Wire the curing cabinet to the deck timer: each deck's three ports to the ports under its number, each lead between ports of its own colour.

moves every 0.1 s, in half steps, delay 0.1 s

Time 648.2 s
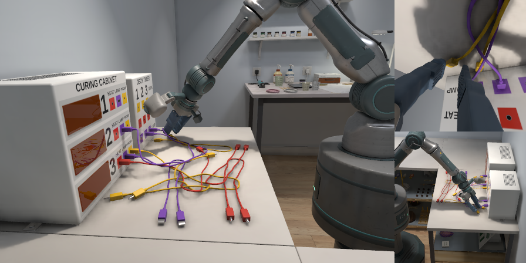C518 R467574480447579531435486426028e570457447

R505516507
R506518509
R506520509
hold
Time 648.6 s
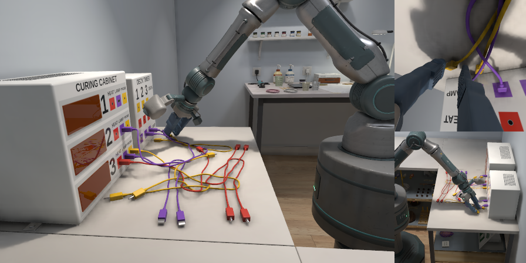C518 R467575480447579531434485426028e569458447

R502494500500500500500
hold
hold
R504504503
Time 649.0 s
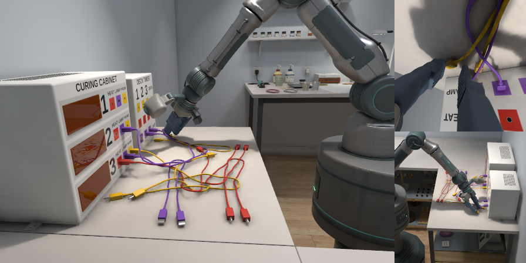C518 R467574480447579530435484426028e569457447

hold
hold
R505498497
R507492493
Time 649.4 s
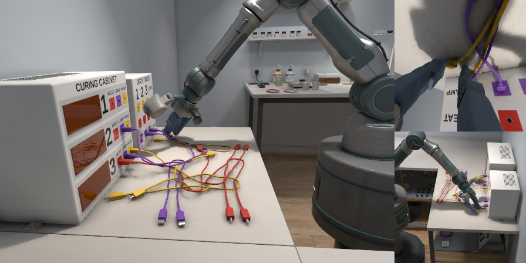C518 R467574480447579530434484426028e569457447

R512488492
R513486494
R515488499498502502500
R514490501498504502500
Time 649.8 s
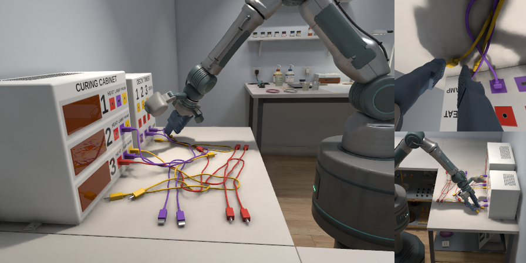C518 R469572479447579530434484427028e572455446

hold
R506498499
hold
hold
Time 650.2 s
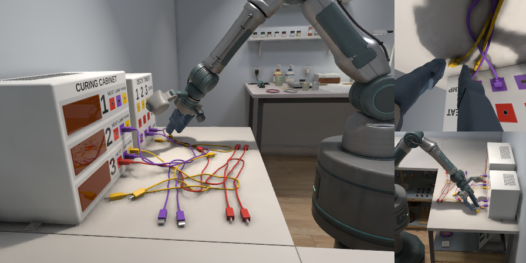C518 R470572479447579531433484428028e572455446

R502498500500500502503
R500502502498500500500
R497506504498502498500
R495508503498502498500
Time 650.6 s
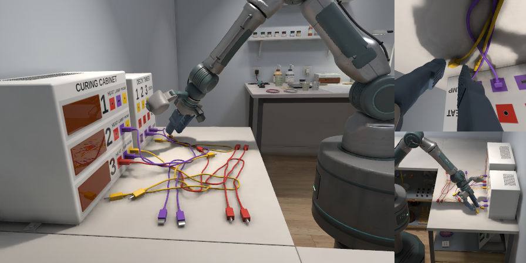C518 R470573479448580530432483428028e572455446

R498508502498500498500
R497506504
R497506504
R499508504498500500500
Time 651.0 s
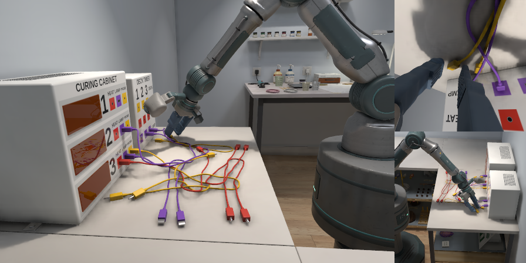C518 R469575479449581530432484428031e570457447

R500510502
R502510502
R502508502
R502504502
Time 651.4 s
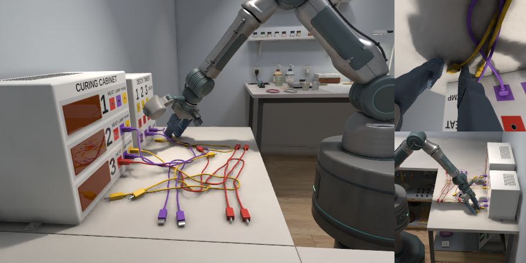C518 R468577480449581529432483429031e568458448

hold
hold
R500500502500500500500
R499498504
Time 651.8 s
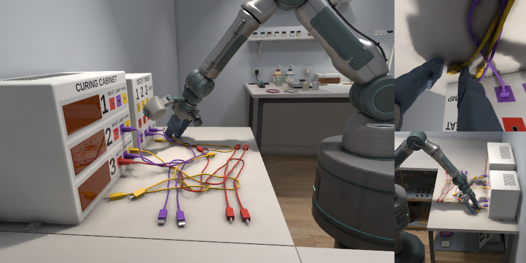C518 R468577480450581529432484429031e568458448

R499498504500500500469
hold
hold
hold
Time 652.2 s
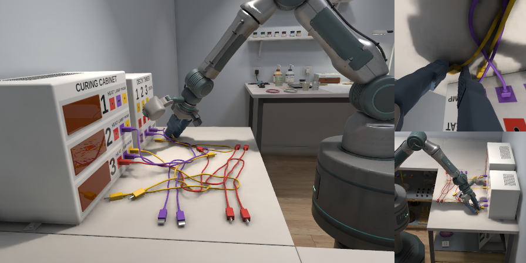C518 R468578480450581530432484429014e568459448

hold
hold
R502494498
R504488499
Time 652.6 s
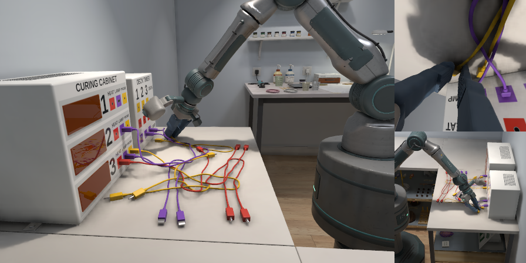C518 R468577480450581529432484429013e568459448

R509478494
R517466487
R517468485
R512484492
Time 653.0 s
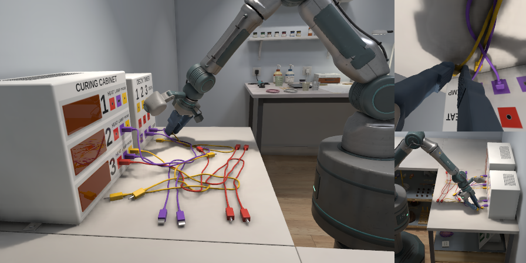C518 R470572478450581530432484429013e572455446

R504496499
hold
hold
hold
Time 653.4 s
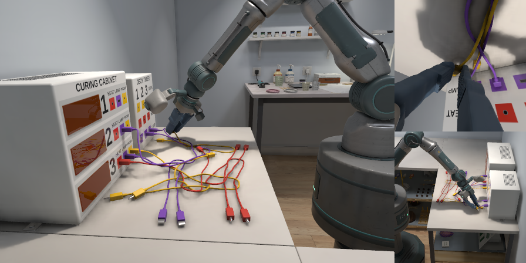C518 R470572478450581529432484429013e572455446

R519494508500502500500
R537492517500506500500
R552492524500516500500
R559494530502528500500
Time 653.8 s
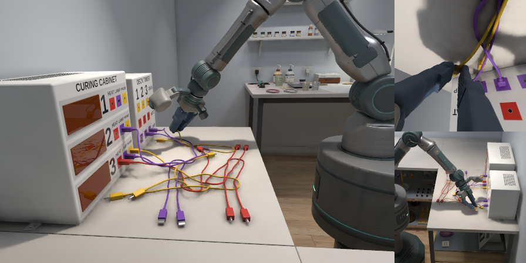C518 R477571481451581532428483433013e576452447

R565498533502542500500
R571500536502550500500
R571504536502554498500
R567504533502552498500
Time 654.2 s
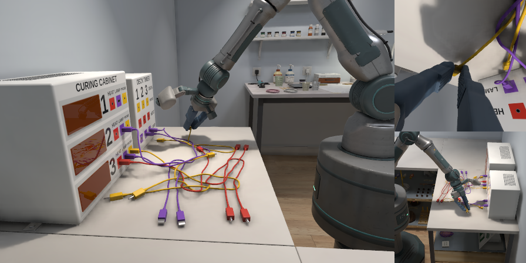C518 R491571488465581547410483461013e579450445

R560506528502548498500
R552508524502542500500
R541512520502532500500
R530518514502522498500
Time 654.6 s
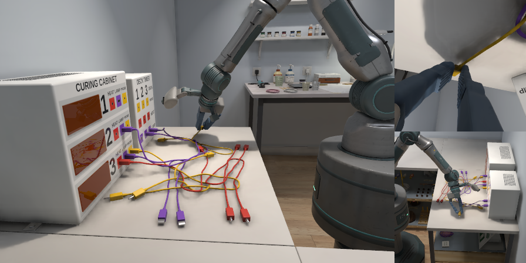C518 R501573494481580556402483490013e577451445

R517520507502512498500
R507520503500506500500
R504510501
R504502501500500500500
